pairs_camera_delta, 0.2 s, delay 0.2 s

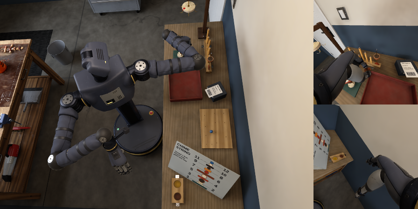R -167 296 1163, 11 38 92, 43 82 -39, 96, tips 15 -12 123, 21 106 124, 4 106 125, -13 107 122, -28 104 102. L 229 -395 1576, 38 63 68, -76 63 -17, 0, tips 17 -36 124, 18 -55 126, 6 -45 63, -11 -43 56, -22 -42 50. Camera 2424, -12 -38 -92

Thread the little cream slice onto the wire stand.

R: position x=+0 y=+0 z=+0 rotation rx=-0.1 ry=+0.0 rz=+0.0 | L: position x=-28 y=-82 z=+24 rotation rx=-0.1 ry=-1.4 rz=-3.0 thumb thumb_x=+3 thumb_y=-17 thumb_z=-6 index index_x=+2 index_y=+17 index_z=-7 middle middle_x=+0 middle_y=+0 middle_z=+0 ring ring_x=+0 ring_y=+1 ring_z=+0 little little_x=+0 little_y=+0 little_z=+0
